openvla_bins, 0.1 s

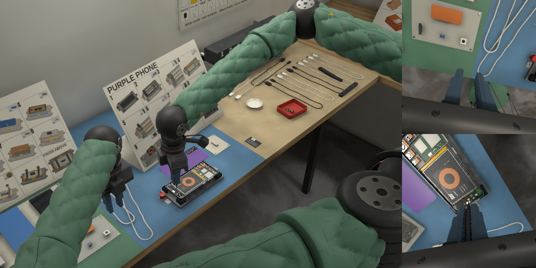R -75 130 1273, 0 77 64, 34 60 -72, 9. L -224 183 1124, 0 77 64, 72 -44 53, 20. Base. Camera 994, 0 -77 -64

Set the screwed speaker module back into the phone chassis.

129 127 128 128 128 128 1 129 127 128 128 128 128 46 128 128 128
